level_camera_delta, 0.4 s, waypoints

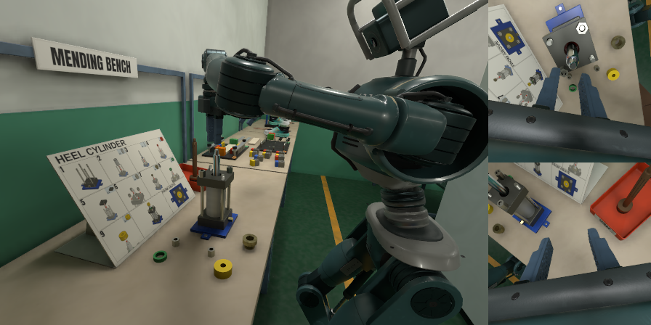R 14 121 939, -54 77 -33, -52 0 86, 49. L -81 143 679, 0 100 0, 63 0 -78, 27. Base. Camera 430, 2 30 95, 100 -5 0

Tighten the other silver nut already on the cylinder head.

R500500500 L482509490500448501500 B500500500
